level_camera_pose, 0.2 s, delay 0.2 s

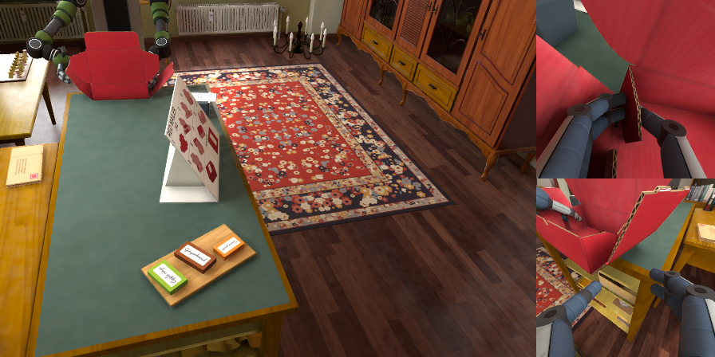R -845 902 1864, 68 40 -61, -63 -12 -77, 66, tips 0 -42 145, 12 40 147, -12 42 146. L -507 904 1805, 9 56 -82, -96 -16 -22, 0, tips 0 8 144, 12 -7 145, -12 -6 144. Base. Camera 942, 4 61 79, 100 -6 0
R289725716568540439437488423066t500500500i500500500m500500500 L373726701509556418404484478000t500500500i500500500m500500500 B500500500

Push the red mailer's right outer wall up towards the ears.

R275708706565538434434486426066i500501500 L373729701508555417404483479000t500471481i500523488m500522490
